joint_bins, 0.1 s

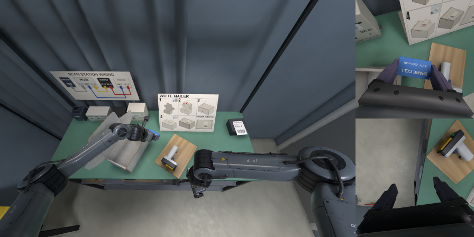R joints 80 18 -111 110 -68 -18 -117, 342 -45 211, 1 4 -100, 89 45 3, 94. L joints 39 41 -56 80 -44 -32 -106, 596 243 160, 46 -17 -87, -35 -94 0, 79. Torso joints 669. Base. Camera 230 12 940, 55 9 -83, 17 -99 0

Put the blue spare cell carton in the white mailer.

128 128 128 128 128 128 128 255 125 138 131 131 128 132 131 187 128 128 128 128
